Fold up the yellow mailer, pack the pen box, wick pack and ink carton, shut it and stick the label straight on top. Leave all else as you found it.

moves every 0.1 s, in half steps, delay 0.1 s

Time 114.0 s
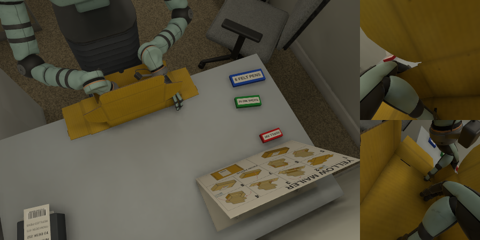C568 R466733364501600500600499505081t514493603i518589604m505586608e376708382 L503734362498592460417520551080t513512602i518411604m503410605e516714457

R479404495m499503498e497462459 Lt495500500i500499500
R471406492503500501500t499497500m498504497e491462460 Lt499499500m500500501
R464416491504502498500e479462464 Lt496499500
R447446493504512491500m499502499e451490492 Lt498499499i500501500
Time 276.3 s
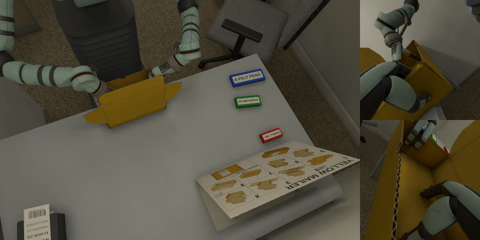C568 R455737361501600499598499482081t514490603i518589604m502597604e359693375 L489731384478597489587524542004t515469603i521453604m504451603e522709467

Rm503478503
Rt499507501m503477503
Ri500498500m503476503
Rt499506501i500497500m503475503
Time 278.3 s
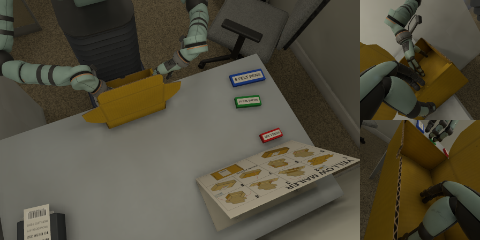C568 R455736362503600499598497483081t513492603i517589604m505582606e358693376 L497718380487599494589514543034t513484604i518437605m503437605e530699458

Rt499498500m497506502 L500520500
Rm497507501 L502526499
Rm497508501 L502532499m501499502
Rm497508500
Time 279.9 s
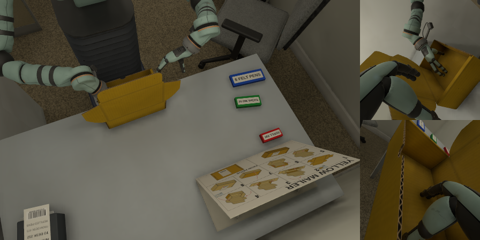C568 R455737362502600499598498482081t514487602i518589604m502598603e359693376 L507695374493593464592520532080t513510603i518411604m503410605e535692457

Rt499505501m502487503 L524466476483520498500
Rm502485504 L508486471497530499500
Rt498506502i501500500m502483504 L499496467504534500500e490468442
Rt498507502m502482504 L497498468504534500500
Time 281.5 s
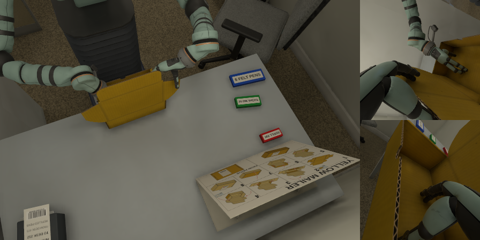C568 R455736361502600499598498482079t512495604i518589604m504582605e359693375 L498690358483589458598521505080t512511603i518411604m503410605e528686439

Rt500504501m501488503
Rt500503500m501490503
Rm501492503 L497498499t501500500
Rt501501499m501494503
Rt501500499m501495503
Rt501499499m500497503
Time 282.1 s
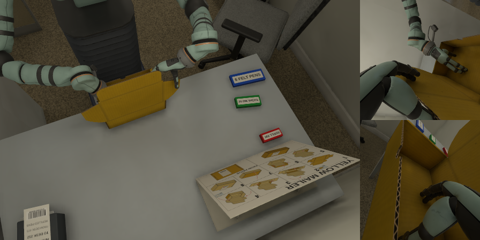C568 R455736361502600499598498482078t513495603i518589604m504582606e359693376 L498690358483589458598521505080t513511603i518411604m503410605e528686439

Rm500498503 L500500500
Rt500498500m500500503
Rt500496501m500501503 L498500501500498500500t500492502i499507502m500503500
Rt500496500m500502502 L497500508497486499500t500487501i499514501m500509500
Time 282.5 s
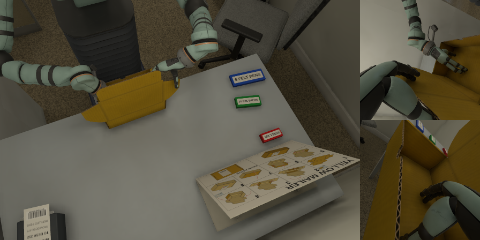C568 R455736361503600499598497482081t513492603i518589604m504583606e358693376 L497690358484589458598521506080t513510603i518412604m503411605e528687439

Rt500497500m500503502 L496500513497472499500t500484501i500516501m500513500
Rm500504502 L495500516498468501500t500487500i500512500m500513500e497534533
Rm500506501 L494498514498468501500t501489500i500505500m500513500
Rm500507501 L493500513501470502500t502494500i500505500m499512500
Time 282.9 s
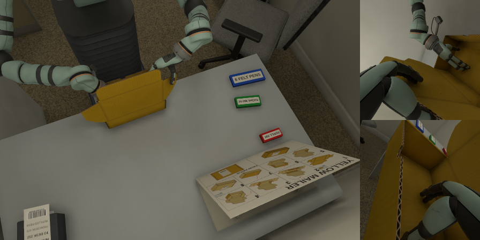C568 R454736361503600499598497482081t513489603i518589604m504584606e358693376 L496690361494588454594521527056t510495604i518429605m504422605e528693446

Rm500508501 L494502510504472503500t503493500m499501500
Rm500508500 L493500508505472502500t503482499i500511499m499502500
Rm500509500 L490500507505472502500t504471495i500517498m499505500
Rm499510500 L488500506504472503500t504472494i499517497m499507500
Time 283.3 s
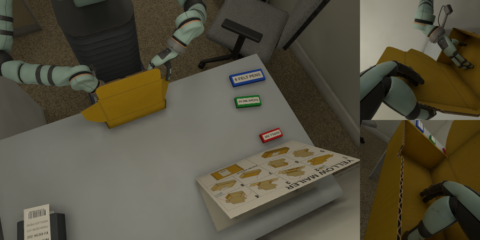C568 R454736361503600499598497482081t513490603i518589604m504584606e358693376 L495691363502590456586521546037t511484604i518440604m504427605e528695449

Rm499511500 L482500505504474503500t504476493i500514496m500511498
Rm499513500 L479498504504476503500t501511501i500488502m500504500
Rm499514499 L479498502501480502500t501521502i501482503m500499500e485512497
Rm499515499 L482500500500486500500t501524502m500497501
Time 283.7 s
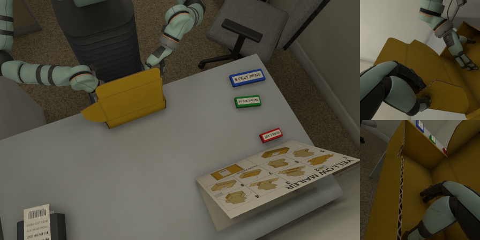C568 R454736362503600499598497482081t513490603i518589604m504585605e358693376 L491691364509591458576521562034t512483604i518439605m504434605e526698450

Rm499515499 Lt502515500
Rm499515499 Lt502508500i500498500
R504500498500500500500m499516499 Lt502503500
Rm499513498 Lt502499500
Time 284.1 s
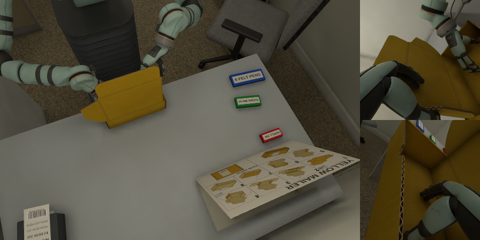C568 R454736361504600498598496482081t513489603i518589604m503598605e358694376 L490691364510591459574521564053t512499604i518432605m504433605e525698450

Rm500498500 Lt502496500
Rm500490501 Lt501494501
Rm501490501 Lt501493501
Rt499503501m501493500 Lt501493501
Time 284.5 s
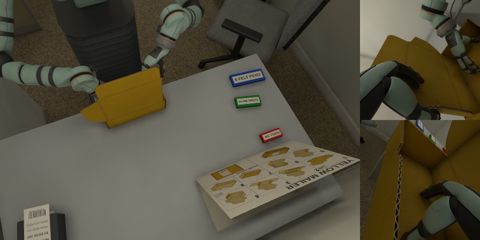C568 R455736361503600499598497482081t513488603i518589604m503593605e358693376 L490691364510591459574521564050t513495605i518432605m504433605e526698450

R497502504501500502500t499503501m500495500 L494498501500498500500t501493500
R498510505503500505500 L481500498500492500500t501493500
R496518506503500510500t500503501m500497501 L471500497500488500500
L472500494500492500500t500494499
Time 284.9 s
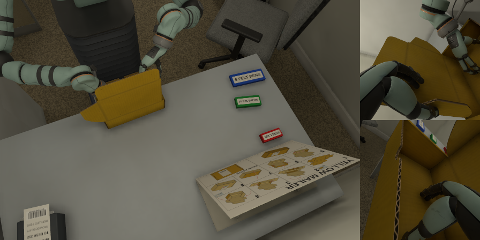C568 R454736362500600499598499482081t512489603i518589604m502592603e359693375 L487691364512591459571521567046t513491605i518432605m504433605e524699448

Rt501503501m502495503 L478500489
L480500483t501494499
Rt502502501m503493504 L483498484
L491498491t502494500
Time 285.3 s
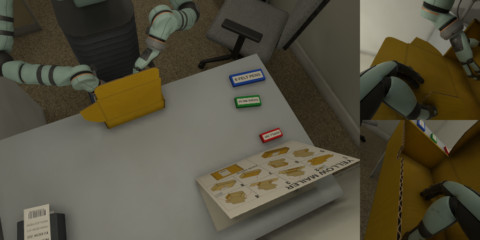C568 R454736362501600499598499482081t512490603i518589604m502592604e359693376 L483692361513591460570521568044t512489604i518432605m504433605e521699445

Rm503493504
R497518504m503492503 L499498498
Rm503492503 Lt502496500
Rt502501500m503491503 L500498500t502497500m500499500
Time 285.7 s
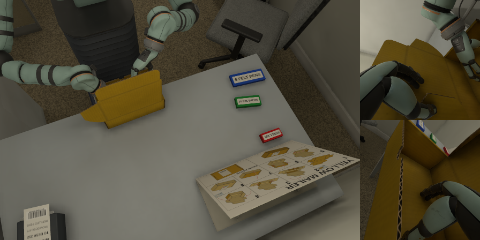C568 R454736362502600498598498482081t512490603i518589604m503592604e358693376 L482692361513591460570521568042t512488604i518432605m504433605e521698445

L511498508t502504500i500494500m500494500
Rm503490503 L526498520t502512500i500488500m500488500
L531498529500504500500t502517500i500484500m500484500
Rt502502501m503489504 L530498532500508500500t501522497i500485499m500484500e518504531
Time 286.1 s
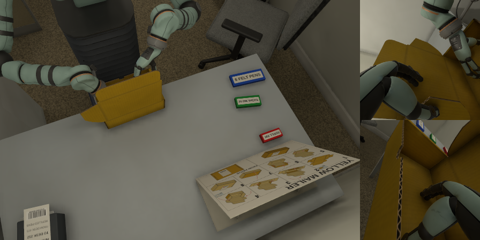C568 R454736362502600498598498482081t513489603i518589604m503592604e358693376 L486691364512591459571521567064t514498605i518421606m504421605e524699449

L525498544500510500500t500518496m500489500e520506539
Rm503489504 L518498561500512500500t498507499i500495499e527504549
Rm503489503 L512498550500510500500e522502538
Rm503488502 L505498522t499497501e508500516
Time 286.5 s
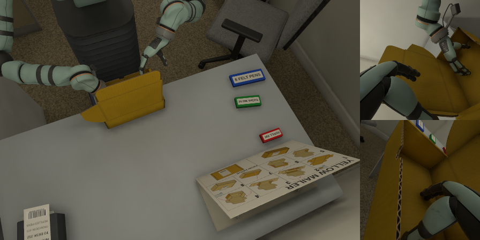C568 R454736362502600498598498481081t513490603i518589604m503592605e358693376 L490691375509590458576521561080t513513602i518410604m503411605e529700458

Rt501502500 L501498502503500501500
hold
R496518506505498509500m503488503
R496518506m503487503
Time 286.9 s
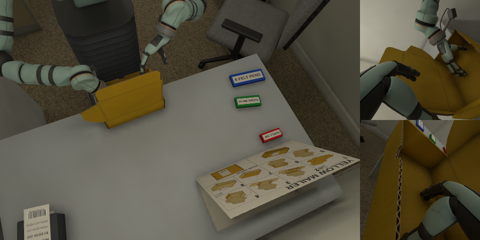C568 R454736362502600499598498482081t514491603i518589604m503591605e358693376 L490691375509591459576521561080t513510603i518410604m503411605e529699458

Rt500503501m503487503 L501498502
hold
Rm503486503
Rt500504500
hold
Rm503485503
Rt500504501
Rt500502500
hold
Rm504485503
Rt500502501m504484503
Rt500502501
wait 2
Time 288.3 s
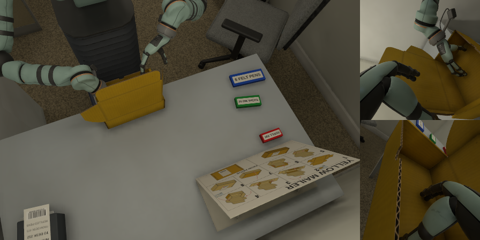C568 R455736362502600499598498481081t513492603i518589604m503590605e358693376 L490691375509591459576521562080t513510603i518410604m503411605e529699458

Rm504484503
hold
hold
hold
hold
Rm504483502
hold
hold
Rt499502500
R494520505
hold
hold
hold
Rm504483503
hold
hold
Rm504482503
hold
hold
Rm504482502
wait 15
Rm503482502
hold
R492508506 L496504502505496502500
R489488505504498507500 L490514507516490505500
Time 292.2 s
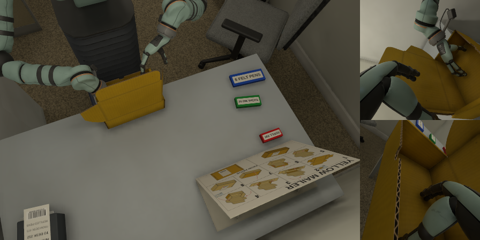C568 R455736362502600499598498481081t513493603i518589604m504589605e358693376 L490692375508591459576521562080t513510603i518410604m503411605e529699458

R487464502503500505500t500499501 L488522511522486509500
R490440503t500497500m500498500 L486524512524484508500
R494428505501500502500t500497500m498512499 L485524514526484507500
R496424506t500497499m497515498 L486524516527484509500
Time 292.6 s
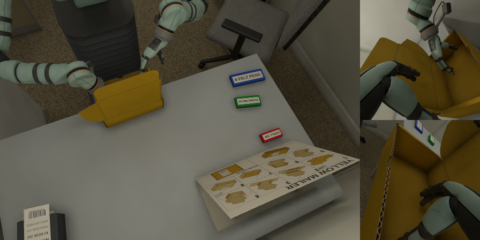C568 R453727362500600500598500481078t513492604i518589604m506575607e357687372 L488697378507597476567513573080t513510603i518410604m503411605e531697457

R488426504500494500500m498512498 L487524514525484510500e497496490
R471434497500486500500t500499500 L488524511524484508500e495498489
R457442491501480502500 L481530503522486507500e488504486
R447446489502474499500 L469540487513486504500
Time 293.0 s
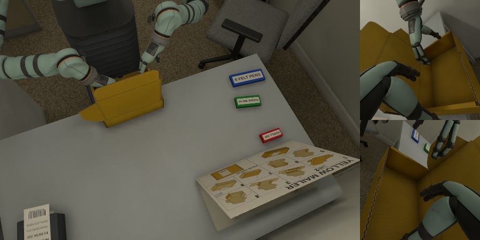C568 R448712362500600499599500488081t513489603i518589604m504589605e352677368 L485703381502600496557503582080t513510603i518410604m503411605e530697454

R451454483498472496500 L456546471505488502500
R460462471488472490500 L443544459
R468470465484474486500 L452552464498498501500
R472474463483476484500 L477570481498498501500
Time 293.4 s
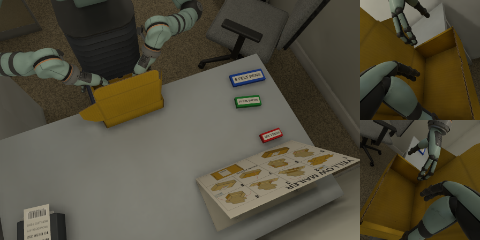C568 R439703356505600494599495509081t513490603i518589604m504589605e343673369 L475714374500600501552499586080t513510603i518410604m503411605e521702449

R474474462481476485500 L496580493e466538526
R474472462481474485500 L504578498
R472472463481474485500 L504564498499500498500
R472472463480474483500 L502544499
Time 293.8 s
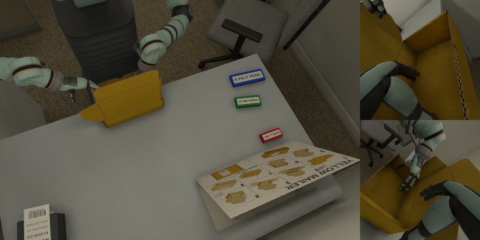C568 R433697347520597483595486529081t513490603i518589604m504589605e337673372 L474731371500600500551500586080t513510603i518410604m503410605e515709454

R471472461480476483500 L501530502501500497500
R472474463481476485500 L499526503502500499500
R479480472485480488500 L499520503
R493490486
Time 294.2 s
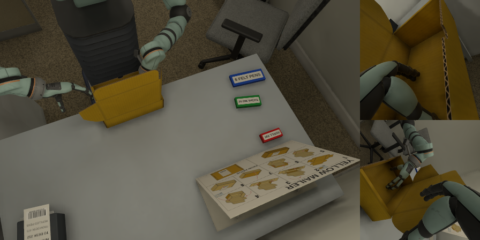C568 R428691338536590475585480549081t513490603i518589604m504589605e335674374 L474736371500600499551500586080t513510603i518410604m503410604e514710456

L501518502
Lm501500502
L501516502
Lt499500500m501500503
